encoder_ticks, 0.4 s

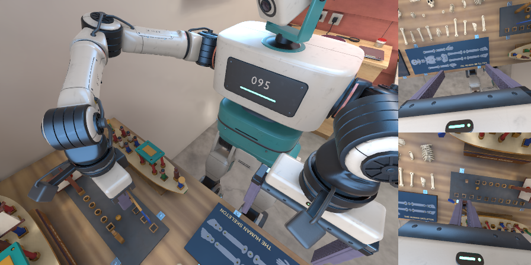R joints 108 26 -106 82 -72 84 54, 517 -129 186, -1 0 -100, -2 -100 0, 14. L joints 106 48 -82 117 -71 103 -108, 371 190 266, 0 0 -100, 0 -100 0, 128. Torso joints 331. Base. Camera 560 134 644, -55 -42 -72, -63 78 3
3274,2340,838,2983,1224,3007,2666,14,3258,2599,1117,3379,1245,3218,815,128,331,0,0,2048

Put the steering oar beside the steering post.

3382,2446,864,3286,1284,3026,2851,0,3259,2598,1117,3378,1245,3219,815,128,330,0,0,2048
